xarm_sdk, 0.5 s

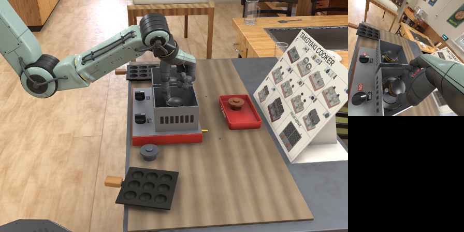R 605 -194 165, 0 1 -100, 89 45 0, 67, tips 20 13 149, 31 99 150, 8 99 150, -13 49 80. Camera 95 -1100 719, 41 74 -53, 87 -49 0
arm.set_servo_cartesian([604.8, -194.2, 164.5, 179.8, -0.2, 116.8])
arm.set_gripper_position(496)
arm.move_thumb(19.5, 13.0, 148.8)
arm.move_index(31.2, 99.3, 150.0)
arm.move_middle(8.3, 99.4, 150.0)
arm.move_ring(-13.3, 48.6, 79.6)

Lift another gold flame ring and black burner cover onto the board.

arm.set_servo_cartesian([605.0, -193.9, 143.1, 179.9, -0.2, 114.7])
arm.set_gripper_position(497)
arm.move_thumb(19.6, 13.3, 148.8)
arm.move_index(31.2, 100.2, 150.0)
arm.move_middle(8.3, 99.3, 150.0)
arm.move_ring(-13.3, 48.6, 79.0)
